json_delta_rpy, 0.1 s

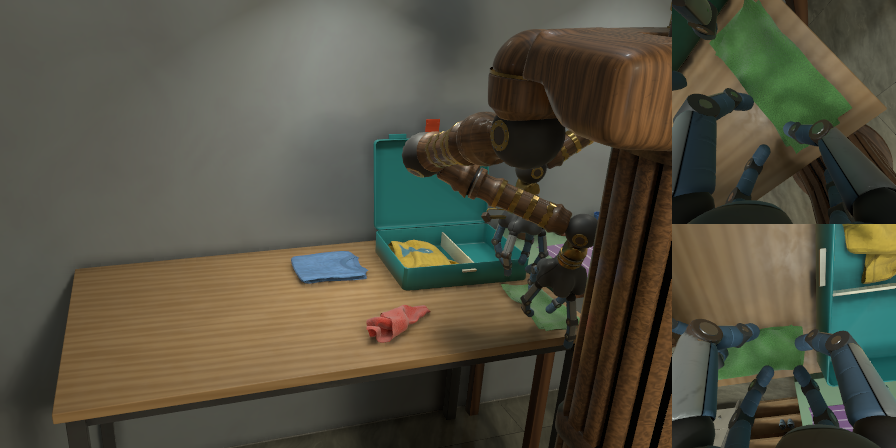R 566 -108 98, 0 0 -100, 57 -82 0, 74, tips 0 -60 179, 35 0 179, 0 34 179, -35 0 179. L 391 -95 46, 36 -4 -93, -1 -100 3, 37, tips 0 12 179, 70 0 179, 0 -44 179, -115 0 177. Base. Camera -897 902 872, 89 -28 -37, -29 -96 3

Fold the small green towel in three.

{"left": {"position": {"x": 0.0, "y": -0.1, "z": -3.7}, "rotation": {"roll": 0.4, "pitch": 0.0, "yaw": 0.1}}}
